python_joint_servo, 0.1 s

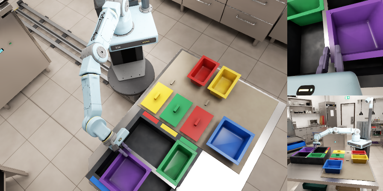R joints 25 78 36 35 5 52 89, 870 -100 103, 62 53 -58, 65 -76 1, 14. Torso joints 558. Camera 1095 -10 1081, -45 4 -89, 20 98 -6
arm.servo_j([0.442, 1.358, 0.628, 0.608, 0.089, 0.908, 1.554])
arm.gripper.move(0.014)
torso.move(0.558)

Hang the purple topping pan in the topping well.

arm.servo_j([0.442, 1.361, 0.628, 0.607, 0.091, 0.906, 1.554])
arm.gripper.move(0.000)
